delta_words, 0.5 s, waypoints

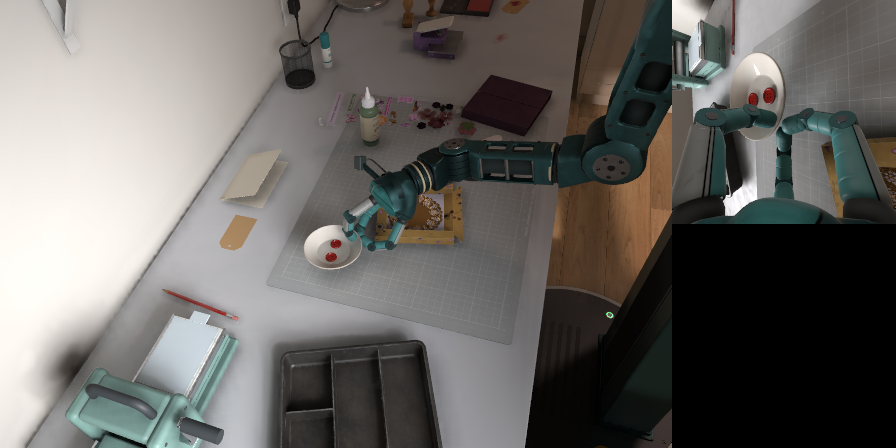R -48 806 647, -67 66 -34, 59 75 29, 5, tips 0 -18 138, 6 3 134, -7 4 134. Camera 1596, -8 75 65, 99 11 0

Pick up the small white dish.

R up 22 tipleft 1 close 5t500517488i483490484m512493487
